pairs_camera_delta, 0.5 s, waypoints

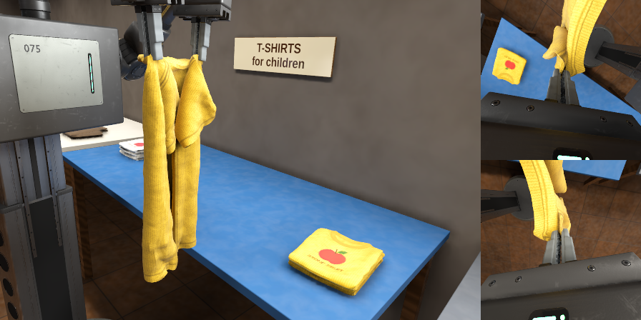R -149 -183 559, 1 92 40, 91 16 -38, 5. L -87 -221 691, -10 98 19, -91 -17 38, 4. Base. Camera 544, 5 -95 -30

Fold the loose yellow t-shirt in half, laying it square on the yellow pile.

R: position x=+1 y=+1 z=-1 rotation rx=+0.1 ry=+0.0 rz=+0.1 grip=+2 | L: position x=+2 y=+1 z=-1 rotation rx=+0.1 ry=+0.1 rz=+0.1 grip=-4 | base forward=+137 left=-1 turn_left=-0.4
